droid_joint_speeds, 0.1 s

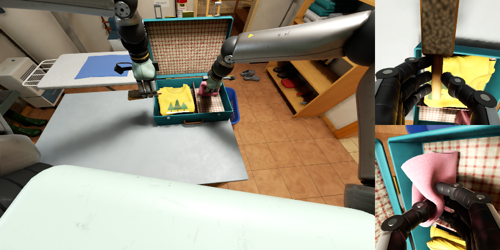R joints 110 14 -124 88 -47 -7 -28, 690 -33 93, 49 13 -86, -83 -21 -51, 7, tips 0 -10 144, 23 7 145, 0 14 148, -23 6 145. L joints 131 37 -124 110 -73 27 -8, 505 222 191, -1 1 -100, 96 26 0, 11, tips 0 14 144, 23 -16 147, 0 -15 146, -23 -14 146. Torso joints 703. Base. Head 8 58. Camera 124 10 575, 52 7 -85, 14 -99 0

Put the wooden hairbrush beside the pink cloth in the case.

[-0.02, 0.04, -0.01, 0.12, 0.01, -0.09, 0.04, 1.00, 0.000, 0.000, 0.000, 0.000, 0.000, 0.000, 0.000, 0.000, 0.000, 0.000, 0.000, 0.000, 0.00, 0.00, 0.00, 0.00, 0.00, 0.00, 0.00, 1.00, 0.000, 0.000, 0.000, 0.000, 0.000, 0.000, 0.000, 0.000, 0.000, 0.000, 0.000, 0.000, 0.001, 0.000, 0.000, 0.00, 0.00, 0.00]
